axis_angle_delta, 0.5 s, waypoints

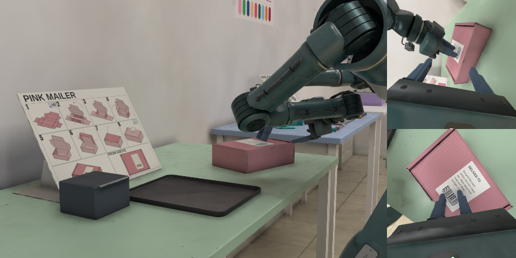R 477 -40 98, 19 33 -92, 87 -50 0, 28. L 353 -25 149, 94 -9 -34, -34 2 -94, 90. Base. Camera -392 1144 326, 70 -70 -14, -70 -71 -1

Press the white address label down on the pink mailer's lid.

right position: -0.2 0.1 -0.6; rotation: 0.30 0.92 -0.25 0.1
left position: 0.0 0.0 0.0; gripper: 11.0
base: 0.0 0.0 0.0
